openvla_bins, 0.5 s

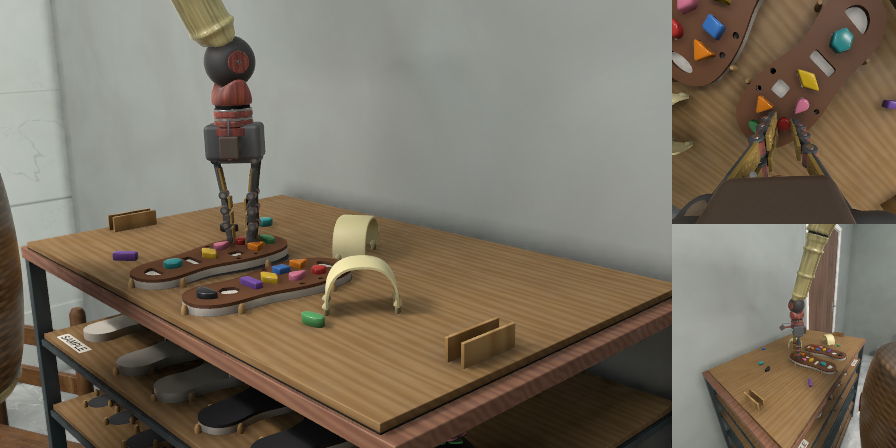R -160 10 1302, 4 97 24, -100 2 9, 21. Base. Camera 369, -3 -97 -24

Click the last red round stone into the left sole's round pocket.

129 134 129 128 128 129 70 128 128 128
